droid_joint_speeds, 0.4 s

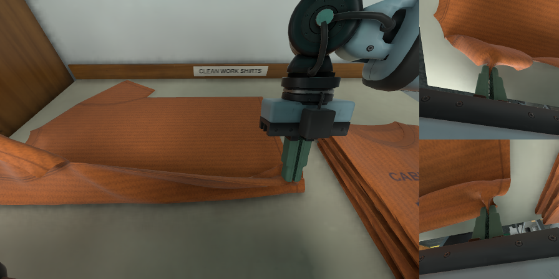R joints 149 26 -99 100 -48 99 -116, 417 -101 904, -42 -7 -90, 16 -99 0, 3. L joints 23 107 53 125 128 -109 61, 331 351 1003, 0 0 -100, 15 -99 0, 4. Torso joints 244. Base. Head 9 46. Camera 243 12 1144, 69 10 -72, 15 -99 0

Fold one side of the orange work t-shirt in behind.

[-0.03, -0.03, -0.01, -0.07, 0.03, 0.04, -0.03, 1.00, -0.10, 0.08, -0.05, -0.12, 0.02, 0.01, -0.08, 0.99, 0.000, 0.000, 0.000, 0.000, 0.00, 0.00]
